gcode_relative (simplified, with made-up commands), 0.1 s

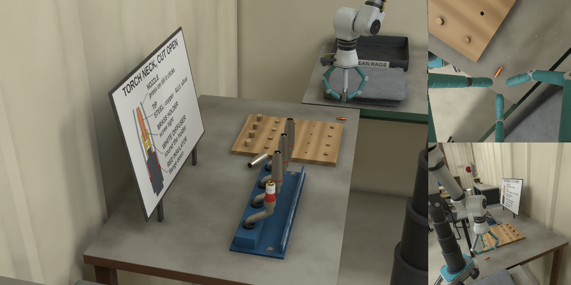R 19 -534 53, -2 1 -100, -41 -91 0, 27, tips 0 -20 167, 17 10 167, -17 10 167. Base. Camera 831 1052 869, -20 -86 -48, -97 24 -2

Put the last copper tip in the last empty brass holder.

G91 G1 X0.0 Y0.0 Z0.0 A0.0 B0.0 C0.0 S27.3
